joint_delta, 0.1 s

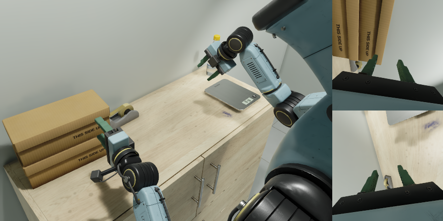R joints 40 23 -9 101 24 -101 -79, 575 -299 219, 58 1 -82, -81 -3 -58, 55. L joints 8 14 -14 116 -13 -31 -64, 555 194 220, 99 -11 3, -3 -1 100, 55. Torso joints 363. Camera -23 504 782, 56 -56 -61, -69 -72 2

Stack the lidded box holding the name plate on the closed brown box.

L497501501507500497500500
